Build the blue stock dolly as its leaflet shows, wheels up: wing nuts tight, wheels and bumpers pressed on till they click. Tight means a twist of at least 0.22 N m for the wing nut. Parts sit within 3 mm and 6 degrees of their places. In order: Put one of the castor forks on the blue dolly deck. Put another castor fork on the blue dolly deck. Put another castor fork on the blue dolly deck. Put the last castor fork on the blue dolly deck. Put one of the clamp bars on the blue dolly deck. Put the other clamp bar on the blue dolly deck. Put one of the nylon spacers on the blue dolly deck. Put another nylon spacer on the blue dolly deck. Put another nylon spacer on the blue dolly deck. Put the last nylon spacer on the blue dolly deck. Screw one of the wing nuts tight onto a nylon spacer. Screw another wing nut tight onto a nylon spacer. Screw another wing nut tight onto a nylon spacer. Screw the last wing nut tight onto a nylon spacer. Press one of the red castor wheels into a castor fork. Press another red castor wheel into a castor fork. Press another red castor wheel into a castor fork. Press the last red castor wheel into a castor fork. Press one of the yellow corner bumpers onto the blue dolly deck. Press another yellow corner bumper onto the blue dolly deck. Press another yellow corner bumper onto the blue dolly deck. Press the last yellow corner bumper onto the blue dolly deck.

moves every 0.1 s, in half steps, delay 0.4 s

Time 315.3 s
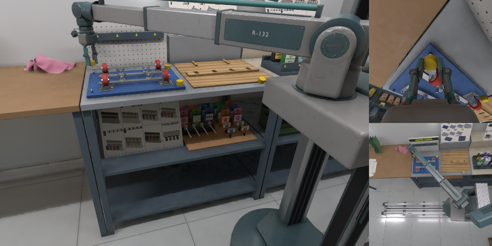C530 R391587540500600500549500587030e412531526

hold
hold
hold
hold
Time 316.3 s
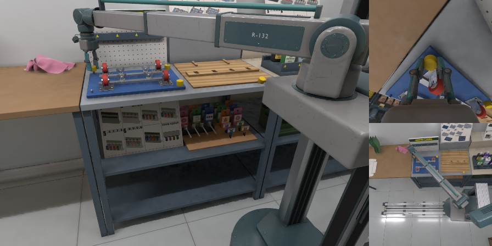C530 R392594540500600500549500587030e412536526

R500518500
R500514500
R500514500
R500514500
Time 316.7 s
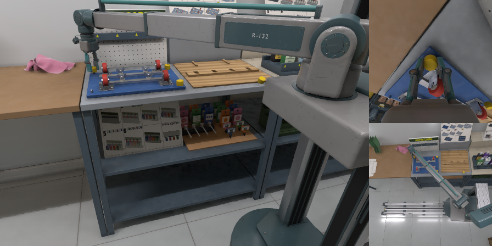C530 R392595540500600500549500587030e412538526

R500510500
hold
hold
R500504500
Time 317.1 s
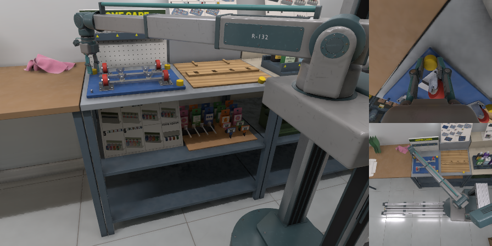C530 R392598540500600500549500587030e412540526

R500498500
hold
hold
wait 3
R500500500500500500516
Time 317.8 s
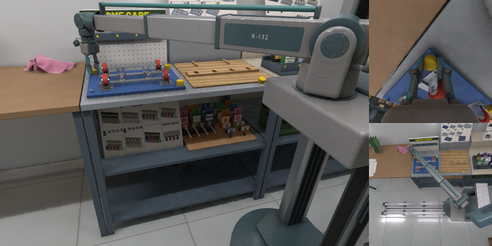C530 R392598540500600500549500587030e413540526

hold
hold
hold
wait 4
R500472500500502500500
